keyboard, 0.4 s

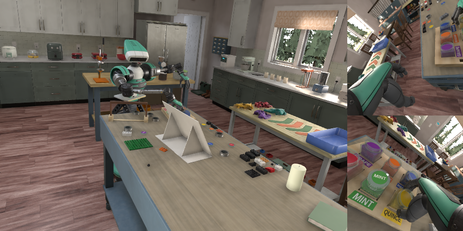R 81 702 1989, 0 100 0, 95 0 31, 50, tips 15 14 124, 24 80 125, 6 80 125, -10 43 56, -22 42 51. L 151 577 2423, -1 100 0, -83 -1 55, 65, tips 15 -7 124, 24 -86 126, 6 -87 125, -10 -41 66, -21 -39 60. Base. Camera 770, 3 34 94, 100 -8 0

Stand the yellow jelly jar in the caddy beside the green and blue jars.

R> r2 q1 z4 thumb -2 -27 5 index 1 15 2 middle 1 15 3
